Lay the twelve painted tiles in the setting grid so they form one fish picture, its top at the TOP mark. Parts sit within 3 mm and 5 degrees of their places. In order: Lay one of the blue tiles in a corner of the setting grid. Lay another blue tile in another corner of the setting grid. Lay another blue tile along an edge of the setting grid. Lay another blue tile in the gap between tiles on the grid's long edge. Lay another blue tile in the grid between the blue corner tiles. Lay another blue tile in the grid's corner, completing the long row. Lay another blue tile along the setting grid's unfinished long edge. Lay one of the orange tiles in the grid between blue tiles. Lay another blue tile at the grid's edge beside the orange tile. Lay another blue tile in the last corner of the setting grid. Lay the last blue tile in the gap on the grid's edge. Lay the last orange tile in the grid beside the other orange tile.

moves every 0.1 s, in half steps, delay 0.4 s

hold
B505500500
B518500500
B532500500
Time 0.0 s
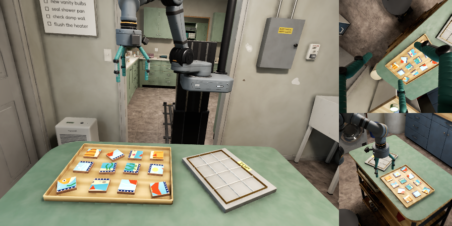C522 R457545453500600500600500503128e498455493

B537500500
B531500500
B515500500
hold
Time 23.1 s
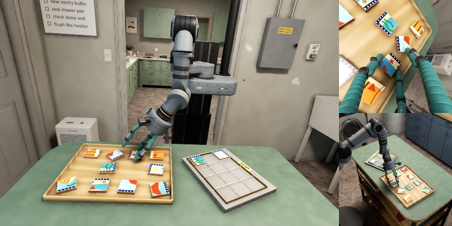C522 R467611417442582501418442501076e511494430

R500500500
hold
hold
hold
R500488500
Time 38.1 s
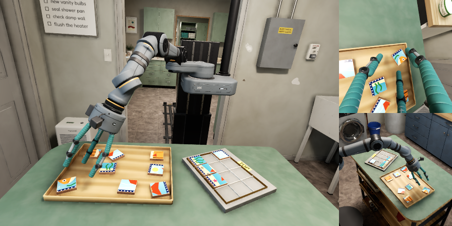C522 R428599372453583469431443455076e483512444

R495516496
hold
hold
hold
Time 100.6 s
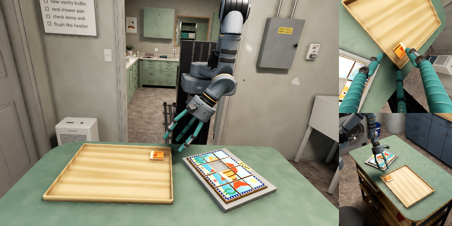C522 R506598417446584496416446493076e551476429

R494514502
hold
R502500499
hold
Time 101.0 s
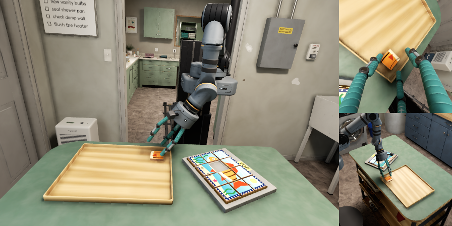C522 R492605419444583500417444500076e536485423

hold
R500508497
R502516496
R500520497
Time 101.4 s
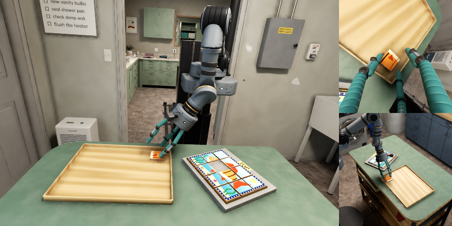C522 R492606419444583500417444500076e536486422

R500520497
R500514500
R500508500
hold
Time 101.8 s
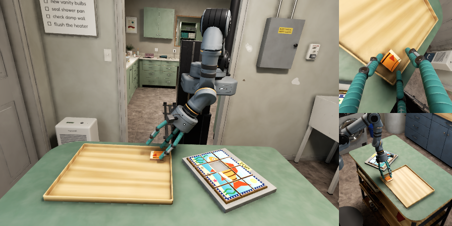C522 R492608418444583500417444500076e536488421

hold
hold
R500500500500500500487
hold
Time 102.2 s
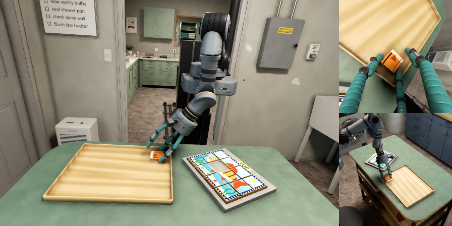C522 R492611418444583500417444500076e535491420

hold
hold
hold
hold
R500490500
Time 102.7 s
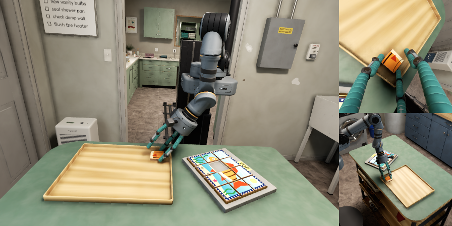C522 R492611418443583500417443500066e535491420

R500472500500500500507
R515452497500496497500
R539436489500492497500
R574440479500486497500
R608458469501478494500
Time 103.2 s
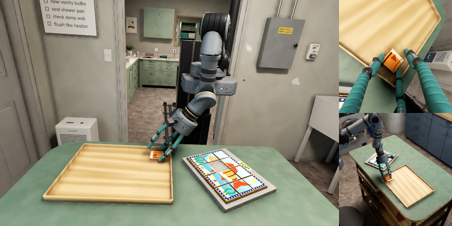C522 R492610418443582500418443500066e535490420

R628478463501474494500
R634492461503472493500
R633502462503472493500
R630508461501474492500
